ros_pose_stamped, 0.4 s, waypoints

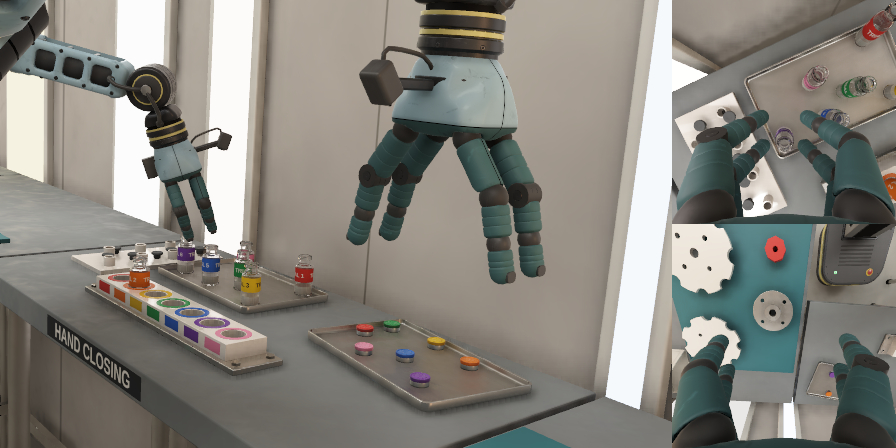R 315 -495 214, 0 0 -100, 0 100 0, 112, tips 19 -66 131, 19 66 131, -19 66 131, -19 -66 131. L 593 187 80, 30 -17 -94, -50 -87 0, 32, tips 19 24 131, 19 -24 131, -19 -24 131, -19 24 132. Base. Camera -165 -859 332, 70 69 -18, 71 -70 7
right_pose: {position: {x: 0.3154, y: -0.4950, z: 0.2136}, orientation: {x: 0.000, y: -1.000, z: -0.001, w: 0.001}}
right_gripper: {position: 0.1117}
right_thumb: {thumb_x: 0.0186, thumb_y: -0.0658, thumb_z: 0.1312}
right_index: {index_x: 0.0186, index_y: 0.0657, index_z: 0.1312}
right_middle: {middle_x: -0.0186, middle_y: 0.0657, middle_z: 0.1312}
right_ring: {ring_x: -0.0186, ring_y: -0.0657, ring_z: 0.1312}
left_pose: {position: {x: 0.5927, y: 0.1872, z: 0.0799}, orientation: {x: 0.951, y: -0.255, z: 0.167, w: 0.045}}
left_gripper: {position: 0.0316}
left_thumb: {thumb_x: 0.0186, thumb_y: 0.0241, thumb_z: 0.1313}
left_index: {index_x: 0.0186, index_y: -0.0237, index_z: 0.1313}
left_middle: {middle_x: -0.0186, middle_y: -0.0237, middle_z: 0.1313}
left_ring: {ring_x: -0.0186, ring_y: 0.0240, ring_z: 0.1316}
base: {forward: 0.0000, left: 0.0000, turn_left: 0.000}

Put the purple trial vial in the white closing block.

right_pose: {position: {x: 0.3155, y: -0.4948, z: 0.2136}, orientation: {x: 0.000, y: -1.000, z: 0.000, w: 0.001}}
left_pose: {position: {x: 0.5930, y: 0.1865, z: 0.0681}, orientation: {x: 0.951, y: -0.255, z: 0.168, w: 0.045}}
left_gripper: {position: 0.0153}
left_thumb: {thumb_x: 0.0186, thumb_y: 0.0155, thumb_z: 0.1311}
left_index: {index_x: 0.0186, index_y: -0.0158, index_z: 0.1312}
left_middle: {middle_x: -0.0186, middle_y: -0.0157, middle_z: 0.1311}
left_ring: {ring_x: -0.0186, ring_y: 0.0146, ring_z: 0.1315}
base: {forward: -0.0002, left: 0.0002, turn_left: 0.000}
